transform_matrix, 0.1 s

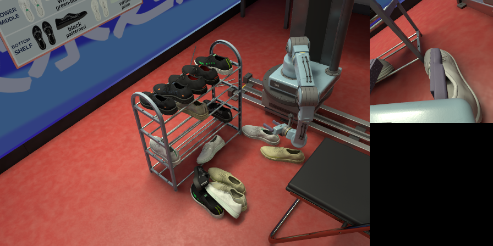R 331 32 151, -22 -98 0, -93 21 -29, 72. Base. Camera 1738 748 1593, -51 -54 -67, -66 75 -10
matrix: -0.282 -0.934 -0.219 0.331 0.060 0.211 -0.976 0.032 0.958 -0.288 -0.003 0.151; gripper: 0.072
base: 0.000 0.000 0.000

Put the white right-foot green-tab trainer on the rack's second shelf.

matrix: -0.133 -0.990 -0.052 0.318 -0.063 0.060 -0.996 0.048 0.989 -0.130 -0.070 0.136
